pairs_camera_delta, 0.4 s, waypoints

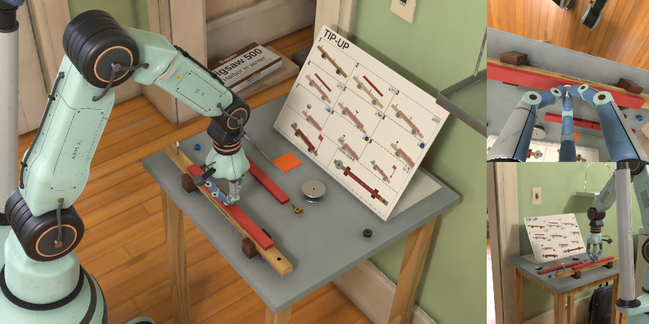R -35 77 1670, 0 73 68, -34 -64 69, 6, tips 0 -11 147, 11 5 147, -9 5 147. Base. Camera 1274, 0 -73 -68

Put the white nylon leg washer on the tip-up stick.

position x=+1 y=+3 z=+2 rotation rx=+0.0 ry=+0.0 rz=+0.0 grip=+12 thumb thumb_x=+0 thumb_y=-8 thumb_z=+0 index index_x=+6 index_y=+4 index_z=+0 middle middle_x=-7 middle_y=+4 middle_z=+0
